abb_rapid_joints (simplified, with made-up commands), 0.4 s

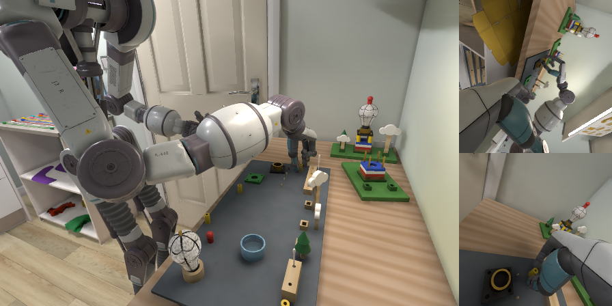R joints 42 18 -49 90 43 -60 -9, 659 81 34, 3 4 -100, 58 81 5, 11, tips 22 36 153, 23 80 155, 8 54 93. L joints -33 19 0 119 128 -44 40, 319 127 146, 30 -72 62, -69 29 66, 119, tips 21 14 152, 30 -130 154, 6 -130 154. Torso joints 563. Base. Camera 632 -689 415, -26 88 -40, 96 25 -7
T_ROB_R: MoveAbsJ [41.6,18.5,-48.6,90.2,42.9,-60.5,-9.2], v10, fine, tool0;
T_ROB_R: g_MoveTo 11.2;
T_ROB_R: Set_thumb [21.6,35.7,153.5];
T_ROB_R: Set_index [23.4,80.2,155.0];
T_ROB_R: Set_middle [8.4,54.4,92.7];
T_ROB_L: MoveAbsJ [-32.6,19.0,-0.1,118.9,127.6,-43.5,39.7], v10, fine, tool0;
T_ROB_L: g_MoveTo 119.0;
T_ROB_L: Set_thumb [21.5,13.7,151.9];
T_ROB_L: Set_index [29.9,-129.6,153.6];
T_ROB_L: Set_middle [5.8,-130.1,154.5];
Set_torso [563.2];
Set_base [0.0,0.0,0.0];

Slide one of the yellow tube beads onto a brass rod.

T_ROB_R: MoveAbsJ [41.6,18.5,-48.6,90.3,42.7,-60.5,-9.1], v10, fine, tool0;
T_ROB_R: g_MoveTo 8.8;
T_ROB_R: Set_thumb [21.6,38.7,153.4];
T_ROB_R: Set_index [23.4,78.2,155.0];
T_ROB_R: Set_middle [8.4,54.1,93.4];
T_ROB_L: Set_thumb [21.5,13.5,151.9];
Set_base [-0.1,-0.1,0.0];
